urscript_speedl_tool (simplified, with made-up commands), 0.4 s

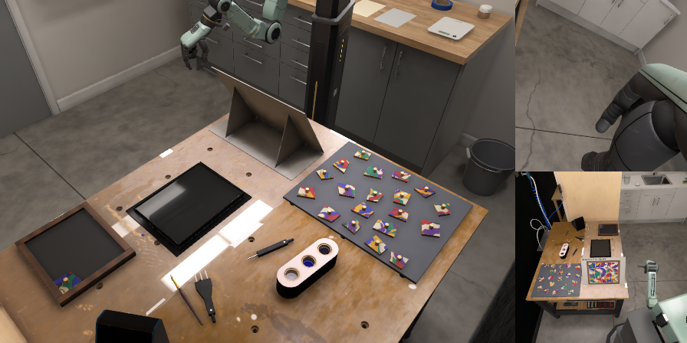R -250 863 1526, 0 100 0, -93 0 -37, 17, tips 20 31 149, 20 81 150, 8 53 89, -13 48 80. Base. Camera 1027, 0 69 72, 100 0 0

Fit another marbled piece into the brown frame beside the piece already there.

speedl(in_tool([0.001, 0.000, 0.000, 0.00, 0.00, 0.00]), a=5)
rq_move(218)
set_thumb([0.000, 0.000, 0.000])
set_index([0.000, 0.000, 0.000])
set_middle([0.000, 0.000, 0.000])
set_ring([0.000, 0.000, 0.000])
set_base([-0.151, 0.007, -0.234])
